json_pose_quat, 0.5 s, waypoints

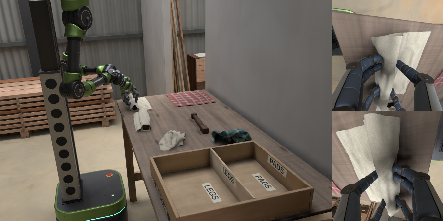R 353 -35 33, 25 9 -96, -97 6 -25, 27, tips 0 -27 145, 12 18 146, -12 18 147. L 358 76 33, 25 -11 -96, 97 -1 25, 26, tips 0 25 145, 12 -19 148, -12 -18 147. Base. Camera 104 -1969 685, 23 91 -35, 97 -26 -4
{"right": {"position": [0.353, -0.035, 0.033], "rotation": [0.122, -0.682, 0.719, -0.055], "gripper": 0.027, "thumb": [0.000, -0.027, 0.145], "index": [0.012, 0.018, 0.146], "middle": [-0.012, 0.018, 0.147]}, "left": {"position": [0.358, 0.076, 0.033], "rotation": [0.126, 0.710, 0.691, 0.050], "gripper": 0.026, "thumb": [0.000, 0.025, 0.145], "index": [0.012, -0.019, 0.148], "middle": [-0.012, -0.018, 0.147]}, "base": [0.000, 0.000, 0.000]}

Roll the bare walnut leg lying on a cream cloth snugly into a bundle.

{"right": {"position": [0.346, -0.035, 0.030], "rotation": [0.219, -0.657, 0.704, -0.158], "gripper": 0.012, "thumb": [0.000, -0.011, 0.141], "index": [0.012, 0.008, 0.143], "middle": [-0.012, 0.005, 0.142]}, "left": {"position": [0.349, 0.077, 0.030], "rotation": [0.227, 0.684, 0.678, 0.147], "gripper": 0.011, "thumb": [0.000, 0.008, 0.140], "index": [0.012, -0.005, 0.142], "middle": [-0.012, -0.004, 0.142]}}
